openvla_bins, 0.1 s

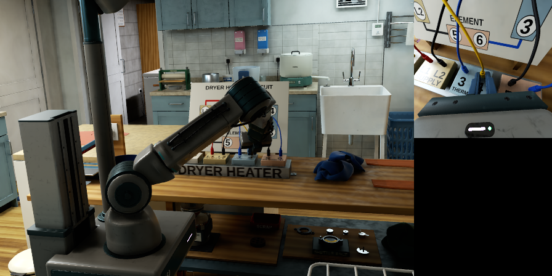R 174 52 1666, -4 48 88, 99 -9 9, 11. Base. Camera 556, -5 -97 -25

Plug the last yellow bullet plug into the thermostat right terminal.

128 130 128 128 128 128 13 128 128 128
